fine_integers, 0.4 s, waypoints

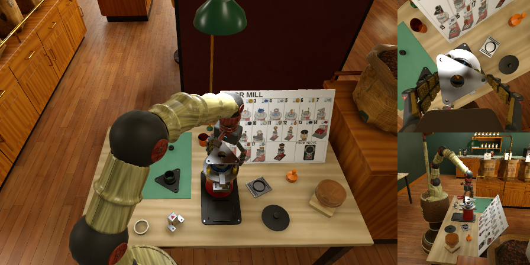R 279 -501 233, -1 0 -100, -85 -53 1, 116. Base. Camera -230 -119 1084, 59 -31 -75, -47 -88 -1
27878,-50109,23314,27489,-15142,-90,11609,0,0,0

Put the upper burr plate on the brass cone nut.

27834,-50030,22608,27502,-15147,-74,10497,3,4,0
